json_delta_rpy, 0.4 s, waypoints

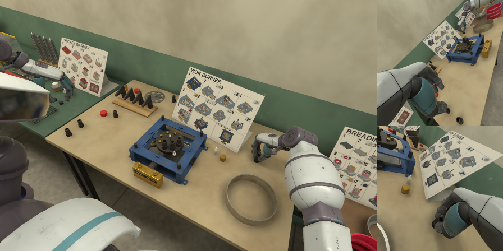R 814 -401 41, 0 0 -100, 70 71 0, 9, tips 22 43 153, 33 73 155, 8 71 154. L 496 435 239, 0 0 -100, -82 57 0, 36, tips 21 -30 153, 34 -86 155, 9 -86 155. Base. Camera 102 -351 768, 67 30 -68, 46 -88 6

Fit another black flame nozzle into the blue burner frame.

{"right": {"position": {"x": -39.3, "y": 108.2, "z": 95.6}, "rotation": {"roll": 0.1, "pitch": 0.0, "yaw": 15.9}, "grip": 0.00, "thumb": {"thumb_x": 1.5, "thumb_y": 13.7, "thumb_z": -4.2}, "index": {"index_x": -1.5, "index_y": -8.0, "index_z": -2.5}, "middle": {"middle_x": 0.0, "middle_y": -5.4, "middle_z": -2.0}}, "left": {"position": {"x": 0.0, "y": -0.1, "z": 0.0}, "grip": 0.31, "thumb": {"thumb_x": 0.1, "thumb_y": 1.0, "thumb_z": 0.0}}, "base": {"forward": 0.0, "left": 0.1, "turn_left": 0.0}}
